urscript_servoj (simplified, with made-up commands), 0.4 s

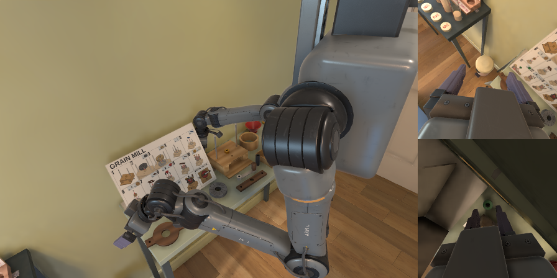R joints 34 0 -2 41 -14 -70 -20, 614 -209 52, 8 6 -99, 57 -82 0, 38. L joints -13 -4 17 131 5 -75 -4, 441 384 286, 63 22 -74, 32 -95 -1, 94. Torso joints 597. Base. Camera -39 607 908, 48 -65 -59, -84 -54 -9
right: servoj([0.6002, 0.0032, -0.0325, 0.7237, -0.2436, -1.2293, -0.3437])
right: rq_move(151)
left: servoj([-0.2297, -0.0780, 0.3008, 2.2873, 0.0789, -1.3070, -0.0685])
left: rq_move(0)
set_torso([0.597])
set_base([0.000, 0.000, 0.0000])

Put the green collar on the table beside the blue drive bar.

right: servoj([0.6421, 0.0045, -0.0460, 0.5987, -0.2206, -1.1448, -0.3608])
set_base([0.000, 0.000, 0.0001])
